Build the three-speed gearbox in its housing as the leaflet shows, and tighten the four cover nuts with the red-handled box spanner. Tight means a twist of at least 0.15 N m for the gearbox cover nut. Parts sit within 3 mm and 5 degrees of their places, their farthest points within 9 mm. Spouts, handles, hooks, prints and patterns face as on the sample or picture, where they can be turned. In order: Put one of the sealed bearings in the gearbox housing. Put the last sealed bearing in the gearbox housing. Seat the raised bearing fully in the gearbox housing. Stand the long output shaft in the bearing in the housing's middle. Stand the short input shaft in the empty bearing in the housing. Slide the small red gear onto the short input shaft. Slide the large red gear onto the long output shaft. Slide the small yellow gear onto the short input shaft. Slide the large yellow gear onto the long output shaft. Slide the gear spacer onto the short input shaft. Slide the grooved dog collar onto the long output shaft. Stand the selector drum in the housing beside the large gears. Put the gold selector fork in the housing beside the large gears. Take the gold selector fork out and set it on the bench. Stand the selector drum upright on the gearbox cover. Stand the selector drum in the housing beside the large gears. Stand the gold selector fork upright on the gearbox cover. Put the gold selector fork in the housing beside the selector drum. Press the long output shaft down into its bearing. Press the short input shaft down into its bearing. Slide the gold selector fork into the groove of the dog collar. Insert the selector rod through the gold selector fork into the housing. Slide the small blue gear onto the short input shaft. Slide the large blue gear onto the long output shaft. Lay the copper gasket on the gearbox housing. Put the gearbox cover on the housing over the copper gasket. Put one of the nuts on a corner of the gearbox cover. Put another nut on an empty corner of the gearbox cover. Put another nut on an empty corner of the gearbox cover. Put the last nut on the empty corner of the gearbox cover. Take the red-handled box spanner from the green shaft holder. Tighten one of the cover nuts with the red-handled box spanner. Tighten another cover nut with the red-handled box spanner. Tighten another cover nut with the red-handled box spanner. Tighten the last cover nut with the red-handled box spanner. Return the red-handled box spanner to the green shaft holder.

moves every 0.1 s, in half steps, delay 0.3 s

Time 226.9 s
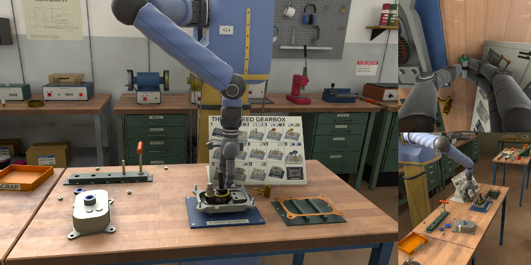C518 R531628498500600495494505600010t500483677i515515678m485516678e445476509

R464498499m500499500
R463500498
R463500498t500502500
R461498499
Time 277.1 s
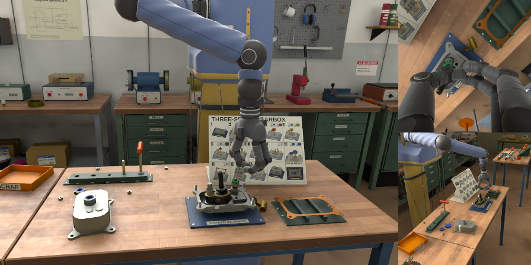C518 R544601465505600498568495427000t500492656i515506657m485503658e448473508

Rt500438503i500559503m500552506
Rt500462495i500535495m500532496
Rt500482495i500516496m500522494
Rt500493498
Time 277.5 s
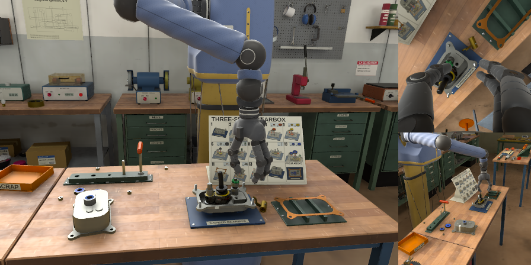C518 R544601465506600498568495427084t500447682i515554683m485552684e447473508

Rt500500499i500500499m500505497
R502490503500490500500t500510500i500490500m500491499
R503482505498474501500t500512500i500489500m500489500
R505472511497454499500t500511500i500489500m500489500
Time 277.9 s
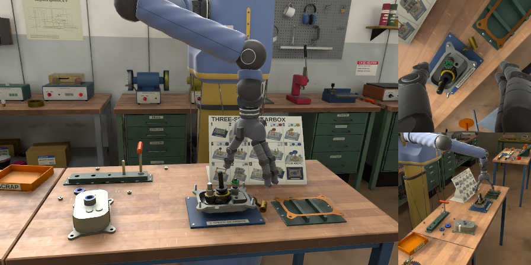C518 R544601465506600498568495427152t500408677i515590678m485588679e447473508

R509468521498438497500t500509499i500490499m500489499e492468503
R511468524498428497500i500490499m500489499e497464502
R512472523499424498500t500505500i500489500m500489500e504464500
R517478522501422497500t500506500i500488500m500487500e509468499
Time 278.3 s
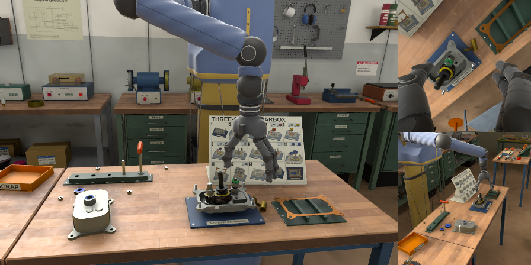C518 R544598466506600498581494441135t500420677i515578679m485578678e447470508

R520480520501422497500t500507500i500488500m500487500e515470497
R523488521501422497500t500509500i500488500m500488500e521478496
R525490517502420496500t500509500i500488500m500488500e532474494
R526502514502422496500t500509500i500488500m500488500e542482492
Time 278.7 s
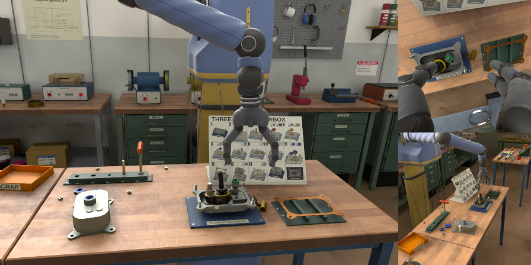C518 R547593470509600501599491493114t500428677i515565678m485564678e447461508

R527506509502422496500t500509500i500488500m500488500e553486490
R525510503502424496500t500509500i500488500m500488500e560486490
R523516499503424498500t500510500i500488500m500488500
R521518496503422498500t500510500i500488500m500488500
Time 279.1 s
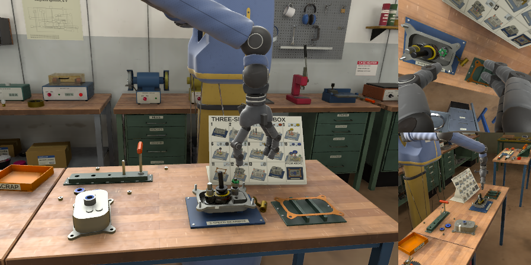C518 R551592474510599508586488550088t500438677i515550678m485548678e454455507

R520518494503422498500t500512500i500488500m500488500
R517518494502422499500t500512500i500488500m500488500e568510492
R517520494503422501500t500512500i500488500m500488500e571518492
R513522494503422501500t500512500i500489500m500494500e569528493
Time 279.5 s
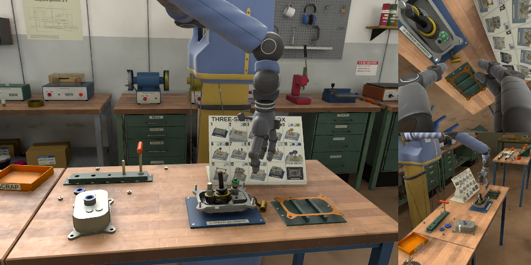C518 R556596474506599515543484589062t500450677i515536678m485534678e468452505

R516524495503422501500t500513500i500495500m500495500e566528495
R515524493504422502500t500513500i500496500m500496500e564534496
R515526493504422502500t500512500m500497500e560544497
R513528494502422503500t500503499i500495499m500496499e562532500
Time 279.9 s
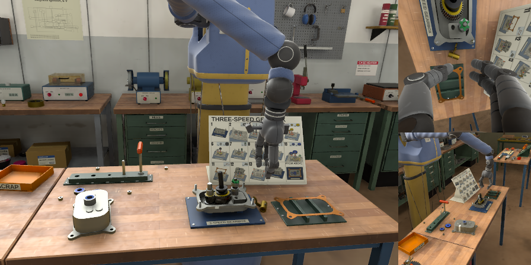C518 R559600472497598518487481597034t500465677i515522678m485521678e482454503

R512530497502422503500t500501500i500499500m500499500e560532501
R511532495502422503500t500504499i500498499m500498499e559526503
R508538495500424504500t500510497i500495498m500495498e550536503
R509544499500444504500t500501500i500501500m500501500e539542501
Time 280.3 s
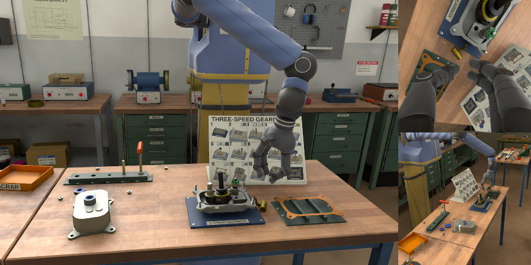C518 R561607470486598516436478573017t500478677i515518678m485518678e494460503

R506546501499470503500t500499501m500502501
R503536501498488501500
R499522503
R501506502
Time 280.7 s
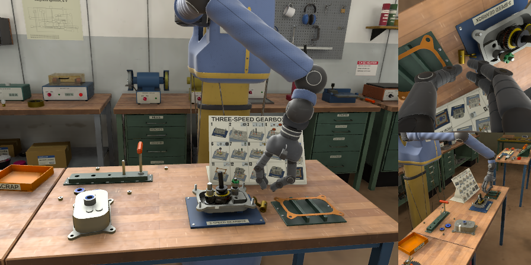C518 R563615468477597508408476531008t500484675i515514677m485514677e504467504

hold
hold
hold
hold
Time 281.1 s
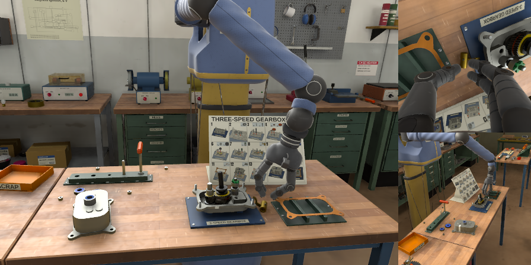C518 R563621468476597507407475526014t500481677i515517678m485517678e506470504

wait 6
R502500499e502520499
R501504494502502499500e496530500
R497508492e494530502
R496508493e494528502
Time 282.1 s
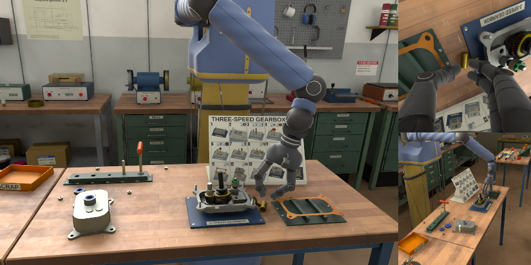C518 R563621468476597506407475526014t500481677i515517678m485517678e506470504

R498508497
R497510499
R498516504
R496518505
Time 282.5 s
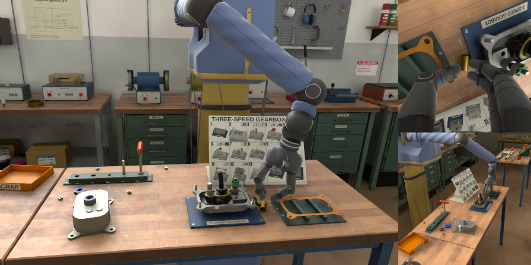C518 R563623466477597508407476527014t500481677i515517678m485517678e504475504

R498514504
R499508503
R499502503
hold
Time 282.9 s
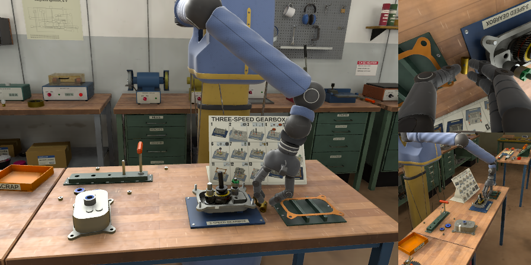C518 R562627466477597508407476527014t500481677i515517678m485517678e504478504

hold
hold
R502500503
R501506502
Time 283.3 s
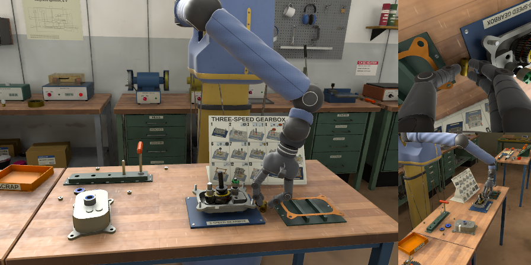C518 R561628466477597507407476527014t500481677i515517678m485517678e504479504

R501508502498500501500
R499508503
R499508503
R499506503
hold
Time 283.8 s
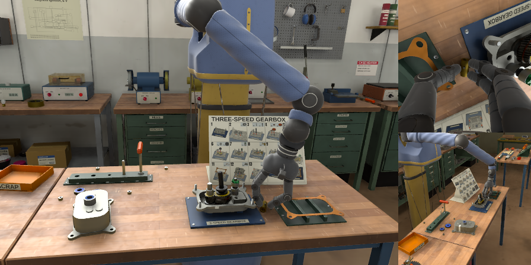C518 R561629466477597507407476527014t500481677i515517678m485517678e504480504

R504496502
hold
hold
Rm500499500
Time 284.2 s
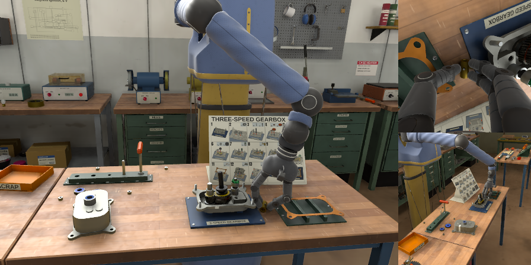C518 R561631466476597507407475527015t500481677i515518678m485518678e504481504

hold
hold
R501498502499506498500
R501500502499514498500i500499501m500498500
R501500502500524500500
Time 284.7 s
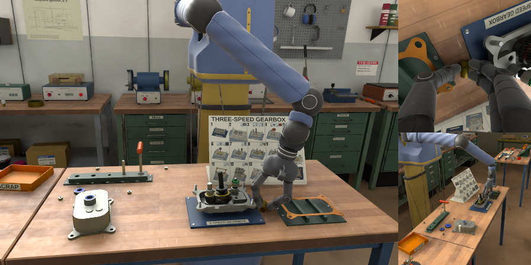C518 R561630466477597507407476527015t500481677i515518678m485518678e505481504

R504498502500532500500
R505500504500540500500m500498499
R508500505500546500500i500498499
R506500506500548500500
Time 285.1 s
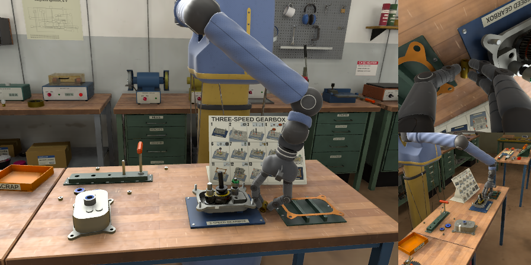C518 R561630466478597509410476536015t500481677i515518679m485518679e503482504

R503498505499548498500
R503498505494548494500
R502498506489546490500
R498498508486544490500
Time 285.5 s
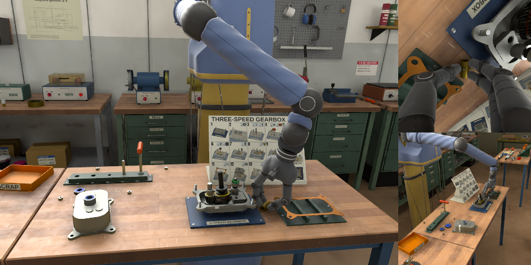C518 R562630466482597516426476563014t500481677i515517678m485518678e500487504

R500498507486542493500
R500498504488536493500t500501500
R502498503492528495500i500500499
R502498503496516498500
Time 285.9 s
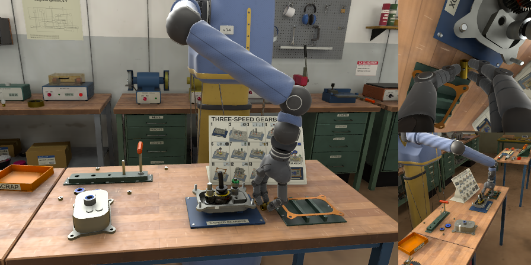C518 R562630467492599514451484586014t500480677i515517678m485517678e487491504

R502500503497506499500
Ri500501500
hold
hold
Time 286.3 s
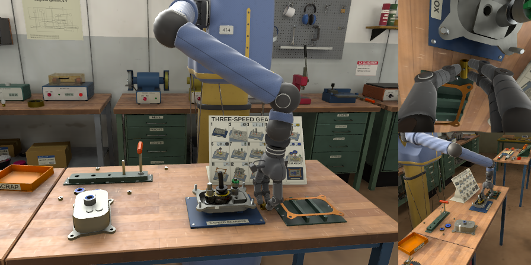C518 R562630467498600509469491595014t500481677i515517678m485518678e479493504

R501496502t500492499i500508500m500507500
R501494502t500491499i500509500m500508500
R500494504494500499500i500507501m500508500
R502496506489500498500t500498500i500502500m500503500
